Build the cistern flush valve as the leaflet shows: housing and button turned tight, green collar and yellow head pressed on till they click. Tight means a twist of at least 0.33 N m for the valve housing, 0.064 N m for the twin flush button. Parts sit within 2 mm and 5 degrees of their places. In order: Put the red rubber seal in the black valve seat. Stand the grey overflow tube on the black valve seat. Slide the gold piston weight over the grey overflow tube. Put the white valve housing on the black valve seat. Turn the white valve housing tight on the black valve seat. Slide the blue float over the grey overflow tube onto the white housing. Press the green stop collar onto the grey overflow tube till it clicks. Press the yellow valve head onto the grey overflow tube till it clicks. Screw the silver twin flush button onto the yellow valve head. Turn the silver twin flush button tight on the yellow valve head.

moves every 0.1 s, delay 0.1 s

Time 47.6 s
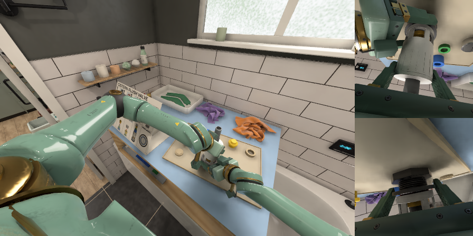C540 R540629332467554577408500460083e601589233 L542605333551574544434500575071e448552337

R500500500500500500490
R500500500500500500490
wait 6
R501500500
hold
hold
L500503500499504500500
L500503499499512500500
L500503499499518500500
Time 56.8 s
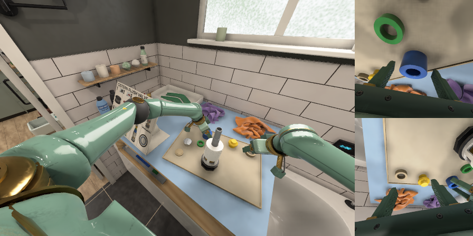C540 R584607328505587550400501508074e615564236 L549631377549587510481500598080e465557334

hold
L499499500500500500460
L499500500500500500460
L500500500500500500460
L500501499500500500490
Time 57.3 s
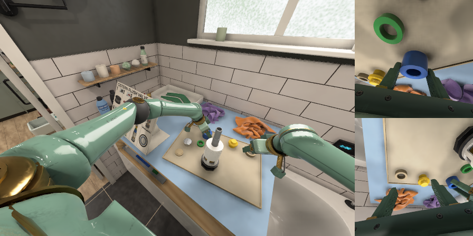C540 R584607328505587550400501508074e615564236 L549631377549587510481500598054e465557334

L500501499500500500490
L500501499499500500490
hold
hold
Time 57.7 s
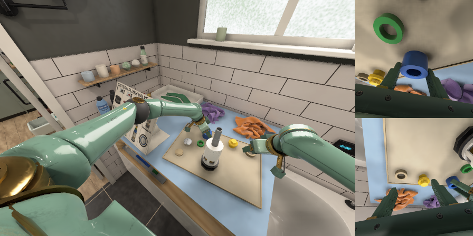C540 R584607328505587550400501508074e615564236 L549631377549587510481500598054e465557334

L500501499500500500500
hold
hold
L500492499e499491502
